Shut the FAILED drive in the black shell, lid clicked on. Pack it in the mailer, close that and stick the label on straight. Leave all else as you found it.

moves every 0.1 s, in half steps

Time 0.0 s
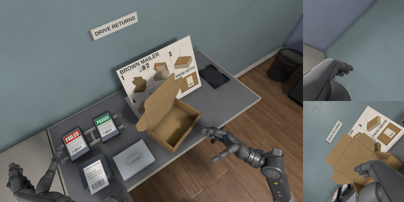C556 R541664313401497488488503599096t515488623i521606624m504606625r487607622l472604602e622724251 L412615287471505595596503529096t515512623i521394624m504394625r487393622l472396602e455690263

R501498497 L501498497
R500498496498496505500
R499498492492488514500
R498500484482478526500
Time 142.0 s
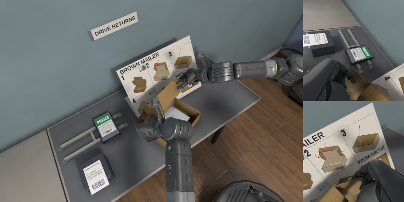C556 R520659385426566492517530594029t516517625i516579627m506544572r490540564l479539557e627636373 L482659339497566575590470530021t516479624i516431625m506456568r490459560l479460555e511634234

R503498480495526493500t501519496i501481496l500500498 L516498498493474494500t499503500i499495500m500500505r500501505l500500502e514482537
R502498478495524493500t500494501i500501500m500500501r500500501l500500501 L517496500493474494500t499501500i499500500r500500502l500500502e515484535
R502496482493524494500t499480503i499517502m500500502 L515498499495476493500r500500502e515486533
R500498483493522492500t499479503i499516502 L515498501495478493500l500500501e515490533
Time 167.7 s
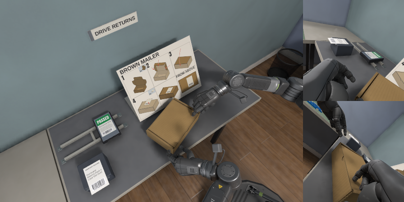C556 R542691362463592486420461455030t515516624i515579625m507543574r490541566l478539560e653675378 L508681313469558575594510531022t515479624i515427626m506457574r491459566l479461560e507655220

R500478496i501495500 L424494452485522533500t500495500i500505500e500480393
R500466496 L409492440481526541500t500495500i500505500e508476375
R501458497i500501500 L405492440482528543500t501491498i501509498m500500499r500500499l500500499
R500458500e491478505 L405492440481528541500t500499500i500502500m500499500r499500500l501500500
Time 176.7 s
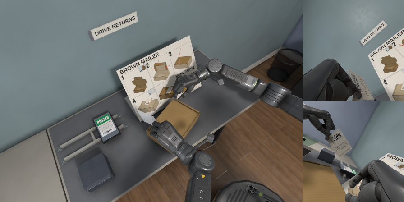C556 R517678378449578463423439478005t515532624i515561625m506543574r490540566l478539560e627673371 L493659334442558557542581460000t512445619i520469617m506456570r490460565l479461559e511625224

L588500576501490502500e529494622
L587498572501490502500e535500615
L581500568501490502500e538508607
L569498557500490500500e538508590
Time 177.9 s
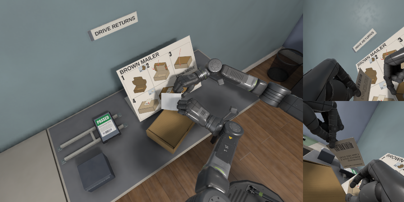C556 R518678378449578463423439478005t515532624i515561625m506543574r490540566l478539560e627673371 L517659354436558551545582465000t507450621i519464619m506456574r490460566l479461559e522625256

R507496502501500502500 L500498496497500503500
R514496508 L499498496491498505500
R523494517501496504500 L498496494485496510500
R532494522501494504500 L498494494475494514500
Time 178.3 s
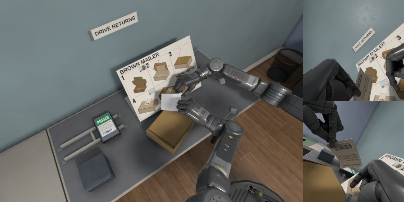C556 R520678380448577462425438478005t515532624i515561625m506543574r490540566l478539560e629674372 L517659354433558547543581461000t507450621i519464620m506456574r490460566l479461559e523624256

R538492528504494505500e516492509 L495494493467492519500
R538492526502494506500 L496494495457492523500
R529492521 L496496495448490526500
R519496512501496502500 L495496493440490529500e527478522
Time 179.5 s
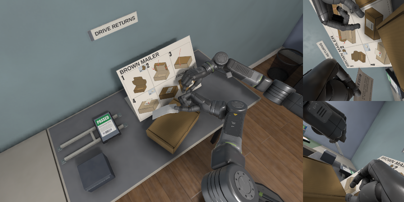C556 R528677386447576461428436473005t515532624i515561625m506543574r490540566l478539560e632673374 L513659350405524478524502403000t507450621i519464620m506456574r490460566l479461559e535621269

L498500494427504517500e497546520
L500502496427506517500e499546520
L500502496427508515500e501544519
L500504496426510513500e499544515
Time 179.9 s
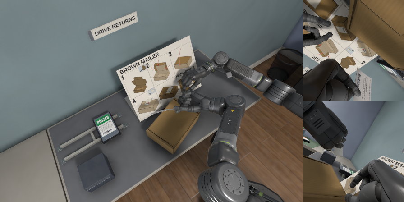C556 R528677386447576461428436473005t515532624i515561625m506543574r490540566l478539560e632673374 L513658350403502474523462410000t507450621i519464620m506456574r490460566l479461559e535629272

L500502496427512510500e499544513
L500502496426514509500e501542515
L503500497427514506500e502540510
L503500497427516506500
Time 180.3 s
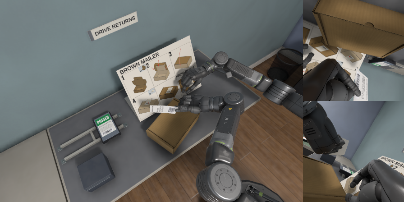C556 R528677386447576461428436473005t515532624i515561625m506543574r490540566l478539560e633673374 L513659350402484488520420443000t507450621i519464620m506456574r490460566l479461559e534637274

L506502498427518504500e508516510
L504498499428522502500
L506500498427524500500
L506498498429524499500
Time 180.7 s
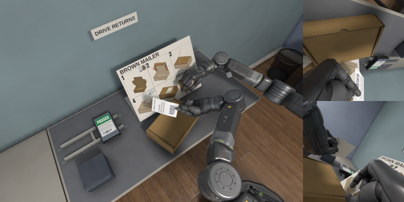C556 R528677386447576461428436473005t515532624i515561625m506543574r490540566l478539560e633673374 L513659351402482512517402486000t507450621i519464620m506456574r490460566l479461559e535638275

L506498500428526497500
L507496502432528496500
L506496504431530494500
L506496504433532493500
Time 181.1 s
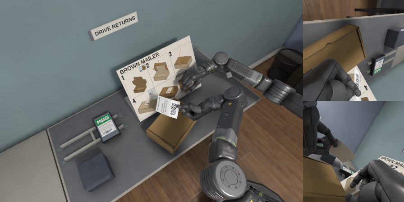C556 R528677386447576461428436473005t515532624i515561625m506543574r490540566l478539560e632673374 L515660353407496537516406530000t507450621i519464620m506456574r490460566l479461559e537633276

L506496504434534490500
L508494505438534489500
L508496505445532489500
L507496508452530490500
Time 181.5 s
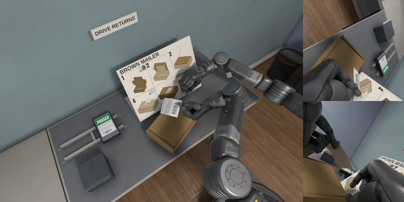C556 R528677386447576461428436473005t515532624i515561625m506543574r490540566l478539560e632673374 L517661355418521553522426563000t507450621i519464620m506456574r490460566l479461559e539630276

L505496507463524493500
L504496505472518493500
L505498502482512496500
L503498501489508498500
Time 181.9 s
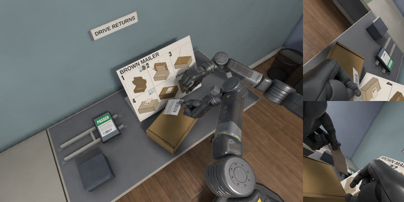C556 R528677386447576461428436473005t515532624i515561625m506543574r490540566l478539560e632673374 L518661357427537558529440574000t507450621i519464620m506456574r490460566l479461559e540628277

L502498499
hold
L501496497500500500500
hold
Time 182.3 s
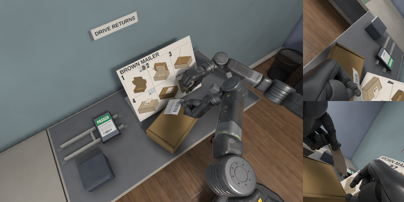C556 R528677386447576461428436473005t515532624i515561625m506543574r490540566l478539560e632673374 L518661357429539558530441575000t507450621i519464620m506456574r490460566l479461559e541628277

hold
L500498496
hold
R499498496
hold
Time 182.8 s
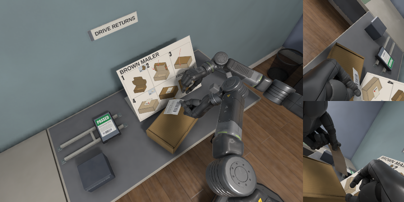C556 R528677386447576461428436473005t515532624i515561625m506543574r490540566l478539560e632673374 L518661357429539558530441575000t507450621i519464620m506456574r490460566l479461559e541628277

hold
R500496496
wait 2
L500500496497504503500
L502504495493508505500
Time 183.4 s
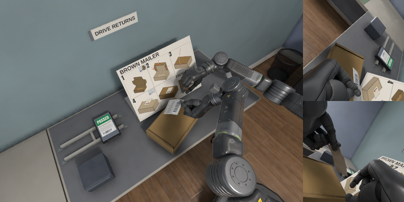C556 R528677386447576461428436473005t515532624i515561625m506543574r490540566l478539560e632673374 L519661357429539559532443576000t507450621i519464620m506456574r490460566l479461559e540628277

L504510494487512511500
L505514492482516515500
L505518492478520517500e490518497
L505520490480522516500e486520497
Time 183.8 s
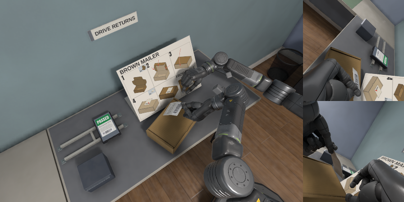C556 R528677386447576461428436473005t515532624i515561625m506543574r490540566l478539560e632673374 L520664357432539562544454577000t507450621i519464620m506456574r490460566l479461559e539629276

L505526492485516512500e487530499
L505530492492508507500e490534502
L508532493e493536505
L511532489498500501500
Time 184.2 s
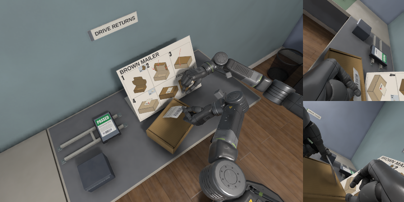C556 R528677386447576461428436473005t515532624i515561625m506543574r490540566l478539560e632673374 L521671355434540564552463577000t507450621i519464620m506456574r490460566l479461559e537635276

L513532489
L512530487
L512530487499500498500
L510532488499500496500
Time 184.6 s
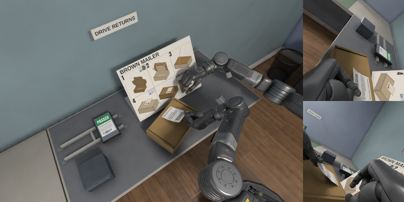C556 R528677386447576461428436473005t515532624i515561625m506543574r490540566l478539560e632673374 L523678353434541563552463577000t507450621i519464620m506456574r490460566l479461559e536639276

L509526490499500496500
L507520491497500497500
hold
hold
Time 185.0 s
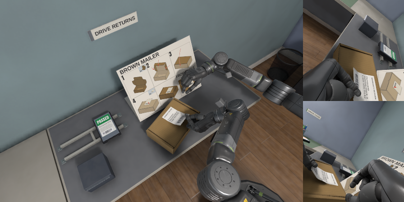C556 R528677386447576461428436473005t515532624i515561625m506543574r490540566l478539560e632673374 L525682352435543563551464578000t507450621i519464620m506456574r490460566l479461559e536641276

L501498497
hold
hold
R494498489
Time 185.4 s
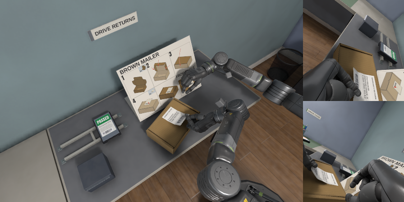C556 R528677386447576461428436473005t515532624i515561625m506543574r490540566l478539560e632673374 L525682352435543563551464578000t507450621i519463620m506456574r490460566l479461559e536641276

R486500480
R473504463
R462508450
R451508439
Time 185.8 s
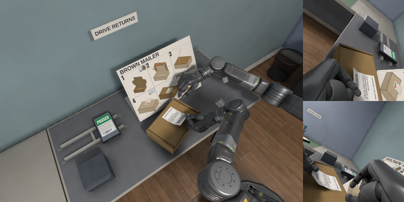C556 R521678379447576461428436473005t515532624i515561625m506543574r490540566l478539560e630675372 L525682352435543563551464578000t507450621i519463620m506456574r490460566l479461559e536641276

R447508434e470504483
R450510435
R454512440
R465518451
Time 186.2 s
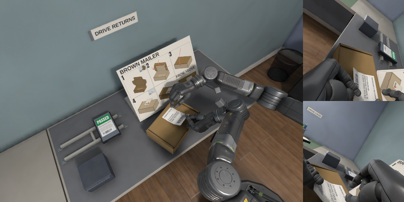C556 R511681367448576461428436473005t515532624i515561625m506543574r490540566l478539560e624676369 L525682352435543563551464578000t507450621i519463620m506456574r490460566l479461559e536641276

R478522464
R490522480
R498520490
R501512497
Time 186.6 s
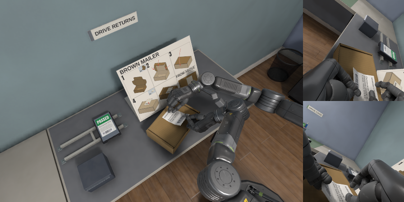C556 R509685364447576461428436473003t515534624i515561625m506543574r490540566l478539560e622679367 L525682352435543563551464578000t507450621i519463620m506456574r490460566l479461559e536641276

R501510497
hold
R499506496501500497500t499496501
Rt499494502
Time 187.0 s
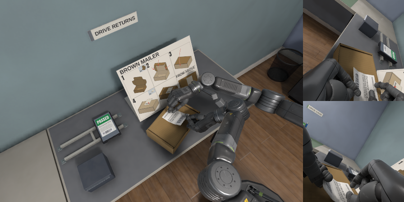C556 R509686364448576462428436473001t516536623i515561625m506543574r490540566l478539560e622679367 L525682352435543563551464578000t507450621i519463620m506456574r490460566l479461559e536641276

Rt498493502
Rt498492502
L501496497t508510504i498485506
R501508497t498491502 L502494495t508513504i497481506
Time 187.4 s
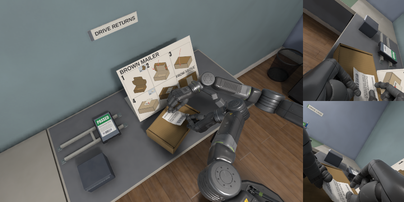C556 R509686364448576462428437473001t516536623i515561625m506543574r490540566l478539560e622679367 L525682352435543563551464578000t507450621i519463620m506456574r490460566l479461559e536641276

Rt497490502 L505492492t507517504i496477506
Rt497489503 L508492488t508518504i497478505
L514488486t509518503i496475503
Rt496487503 L517484483t512517503i496470502
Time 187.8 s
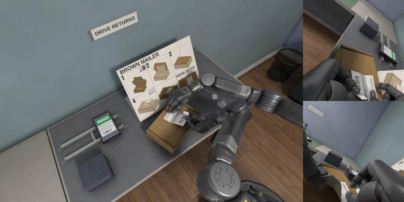C556 R509686364448576461428436473001t516536624i515561625m506543574r490540566l478539560e622679367 L526681350435543563551464578000t506460621i519457619m506456574r490460566l479461559e535640276

L519484482t514517503i495467504
Rt496485502 L519484482t516516504i494466506
Rt496484502 L515486484t515507503i496474506
Rt496484502 L512488487t501488498i501508500m500500499r500500499l500500499
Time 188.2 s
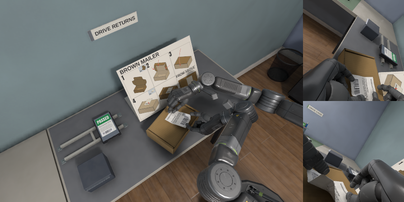C556 R509685364447576461428436473002t515535624i515561625m506543574r490540566l478539560e622679367 L530678347435543563551464578018t520473625i514424625m506456574r490460566l479461559e535639275

Rt496484502 L507492491t497473492i504529495m500500497r500500497l500500498
Rt496483502 Lt496498500i501501501m500500501r500500501l500500501
Lt497507502i499495502m500500501
Rt496482503 Li499496502m500500502r500500502
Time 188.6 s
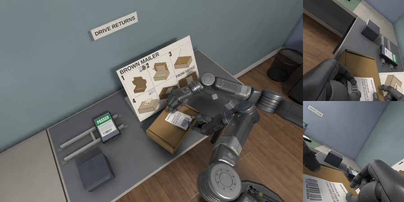C556 R509685364447576461428436473003t515534623i515561625m506543574r490540566l478539560e622679367 L530677347435543563551464578006t515466624i515433625m506456574r490460566l479461560e535638275

Lt500493497i501512497m500500499r500500499l500500499
Rt496482503 Lt500502500i500502500m499500500r499500500l500501500
R500508500t497481502 Li500499501r500500501l501500500
R500506500 Lm500500501r500500501
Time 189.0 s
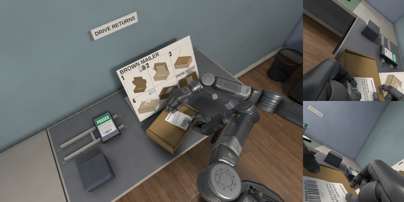C556 R509685364447576461428436473004t515533624i515561625m506543574r490540566l478539560e622679367 L530678347435543563551464578005t515467624i516438625m506456574r490460566l479461560e535638275

R502502499
R503502501t496482502
R503502501
R502504499t497485502
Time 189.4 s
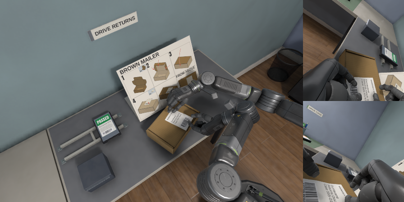C556 R509684364448576461428436473008t514529625i515561625m506543574r490540566l478539560e622678367 L530677347435543563551464578007t515469624i516438626m506457574r490460566l479461560e535638275

hold
Rt497488501
Rt498489501
hold
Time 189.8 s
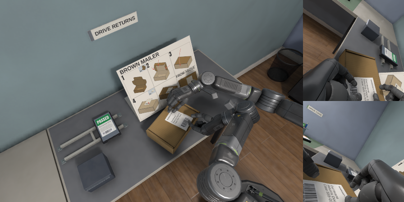C556 R509684364448576461428436473009t514528625i515561625m506543574r490540566l478539560e622678367 L530677347435543563551464578007t515469624i516438626m506457574r490460566l479461560e535638275

R501508502500502500500t498490501
R499508503t498491501
R498508505502504499500
R496508506502504499500t497492501
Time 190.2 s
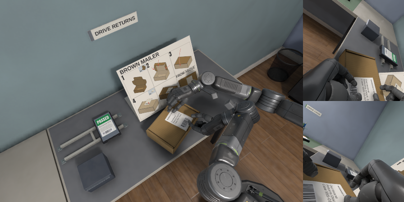C556 R509684364447576462428436474009t516529625i515561625m506543574r490540566l478539560e622679367 L530677347435543563551464578007t515469624i516438626m506457574r490460566l479461560e535638275

R496508506501504497500t496493501
R497508503499504498500
Rt495494501
hold
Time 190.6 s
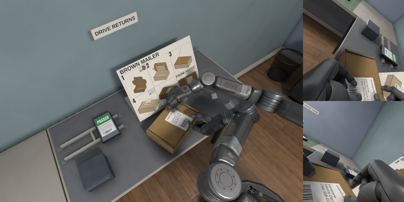C556 R508684365446576463427436476007t517530625i515561625m506543574r490540566l478539560e622678367 L530677347435543563551464578007t515469624i516438626m506457574r490460566l479461560e535638275

Rt494494500
Rt494494500
R499504498t494495500 L499498496
R499496498 L494498489
R502488499 L486496480
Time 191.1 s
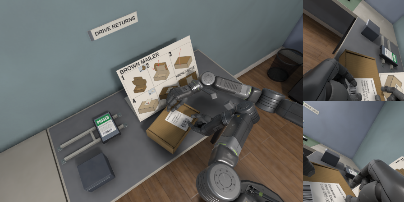C556 R508684365447576463426437476008t512529624i515561625m506543574r490540566l478539560e622678367 L530678346435543563551464578007t515469624i516438626m506457574r490460566l479461560e534638274

R513482495t497496501 L471494464e472474466
R529480491503498501500t499498501 L459492449e467454453
R544486488t503504500 L451492437e468438444
R554496484500496500500t504505499 L449492434e470438438
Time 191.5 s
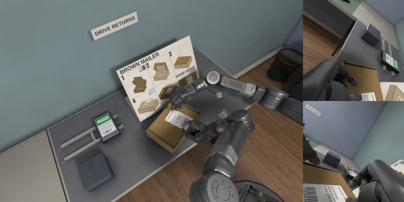C556 R514681364446576464427437475009t512528625i515561625m506543574r490540566l478539560e627679370 L521677336435543563551464578007t515469624i516438626m506457574r490460566l479461560e528631266

R559504482t504505499 L446494431e467456435
R559502482 L444492431e463472431
R558502483500496500500 L446494435e469472435
R556502483 L453494443e479472439
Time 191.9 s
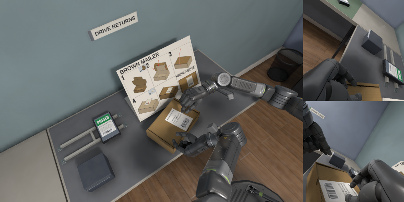C556 R526682361447576462427437473005t515532624i515561625m506543574r490540566l478539560e639682372 L510675323435543563551463578007t515469624i516438626m506457574r490460566l479461560e522623253

R546506487 L466494455e485480454
R534512489 L478496470
R518512491500498500500e518504502 L489494487500500500500
R507514491e508502499
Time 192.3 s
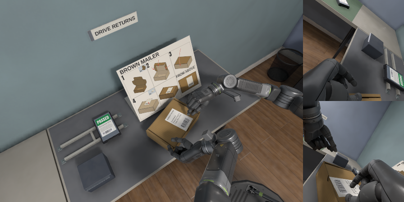C556 R532685359448576462428437473005t515532624i515561625m506543574r490540566l478539560e647684374 L506675318435543563551463578007t515469624i516438626m506457574r490460566l479461560e519620246

R500510489
R496502491
R494500489
R494500489
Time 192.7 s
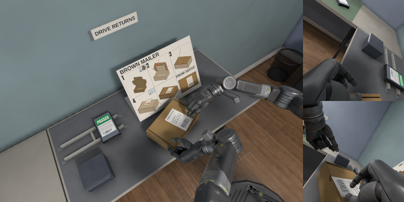C556 R531686357448576461428437473004t515533624i515561625m506543574r490540566l478539560e647684374 L506675318435543563551464578007t515469624i516438626m506457574r490460566l479461560e519620246

R494500489
R494500489
R494500489t500498500
hold
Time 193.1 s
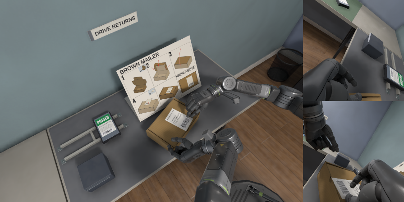C556 R531685357448576462428437473006t514531624i515561625m506543574r490540566l478539560e646684373 L506675319435543563551464578007t515469624i516438626m506457574r490460566l479461560e519620246

hold
Rt501500501
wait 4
Rt502501500
L498498494
hold
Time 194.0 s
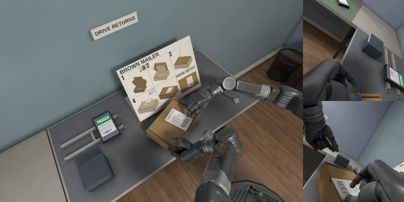C556 R531685357448576462427437472006t514531625i515561625m506543574r490540566l478539560e646683374 L506675318435543563551464578007t515469624i516438626m506457574r490460566l479461560e519620246

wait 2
Rt502502499
Lt500504501i500494501m500500504
Lt500518502i501481502m499495522
R496502491 Lt500532501i503468501m498472543
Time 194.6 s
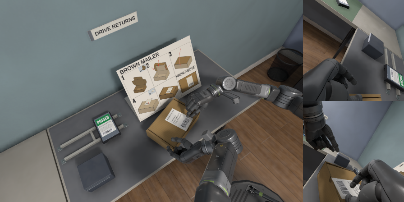C556 R531685357448577462427437472006t515531624i515561625m506543574r490540566l478539560e646683374 L506675318435543563551464578016t515474625i516430627m506457582r490460566l479461560e519620245

Rt502502500 Lt500535498i505467498m498452544
Lt500527497i506478497m500445526
Li505488497m502467507
Rt503503500 Lm502482500
